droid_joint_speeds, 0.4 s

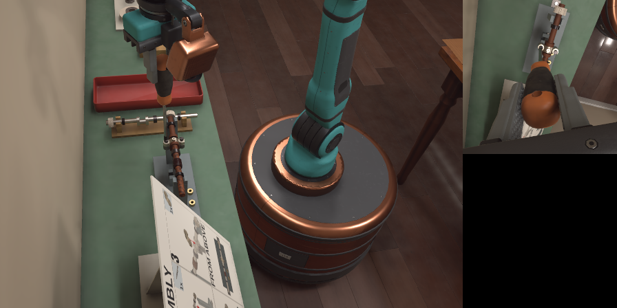R joints -20 4 73 0 103 -89, 632 211 1177, 1 0 -100, -95 -33 -1, 31. Camera 783 827 1684, -29 -59 -75, -93 36 8

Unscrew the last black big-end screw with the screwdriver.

[0.00, 0.00, -0.03, 0.00, 0.03, 0.56, 1.00]
